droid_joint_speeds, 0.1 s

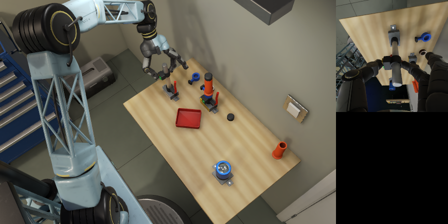R joints -60 41 -25 94 4 62 48, 570 388 1031, -6 -34 -94, 98 -20 1, 47, tips 0 -36 175, 30 96 176, 0 34 177, -30 95 176. Torso joints 573. Camera 239 -302 2019, 20 45 -87, 79 -60 -13

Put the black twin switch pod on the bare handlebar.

[-0.10, 0.48, -0.07, -0.47, -0.21, 0.64, 0.14, 0.79, 0.000, 0.000, 0.000, 0.000, 0.000, 0.000, 0.000, 0.000, 0.000, 0.000, 0.000, 0.000, -0.002]
